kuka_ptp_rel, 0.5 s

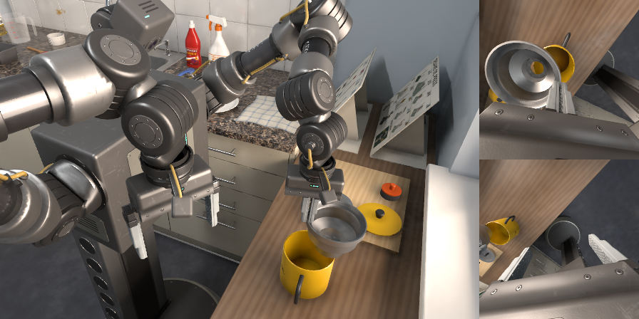R joints 153 34 -102 130 -72 55 -143, 327 -205 1198, 0 0 -100, -47 -88 0, 110. L joints 131 8 -113 107 -62 34 119, 460 63 1064, 0 0 -100, -94 -35 0, 3. Torso joints 686. Base. Camera 592 -495 1629, -38 70 -60, 88 48 1

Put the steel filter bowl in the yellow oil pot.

R: PTP_REL {A1 -0.06, A2 -0.07, A3 -0.06, A4 -0.10, A5 -0.03, A6 -0.04, A7 -0.10}
L: PTP_REL {A1 -1.40, A2 -1.18, A3 4.15, A4 6.82, A5 0.91, A6 -4.07, A7 9.16}
L: GRIP(0.0)
